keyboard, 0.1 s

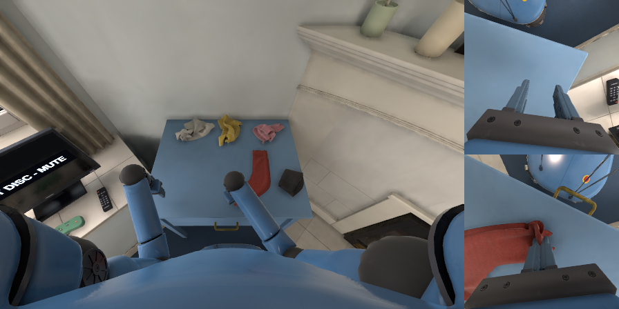R 19 789 274, 5 100 5, -82 7 -57, 5. L -342 742 278, -3 100 6, -99 -3 -10, 50. Base. Head 0 56. Camera 979, 0 83 56, 100 0 0

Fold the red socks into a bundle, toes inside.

R> r5 w1 x5
